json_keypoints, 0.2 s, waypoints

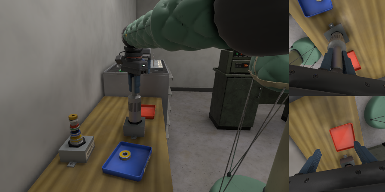R 730 104 228, 0 0 -100, -99 -17 0, 84. L 665 342 200, 0 0 -100, 90 -44 0, 22. Camera 402 959 414, 31 -89 -34, -94 -34 1
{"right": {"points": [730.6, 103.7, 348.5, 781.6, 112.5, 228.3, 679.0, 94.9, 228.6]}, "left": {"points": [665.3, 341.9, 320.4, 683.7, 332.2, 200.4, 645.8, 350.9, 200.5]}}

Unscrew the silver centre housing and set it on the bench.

{"right": {"points": [730.5, 104.0, 348.6, 781.3, 113.1, 228.4, 678.9, 95.0, 228.8]}, "left": {"points": [665.7, 342.6, 320.6, 691.0, 330.2, 200.5, 639.0, 354.2, 200.7]}}
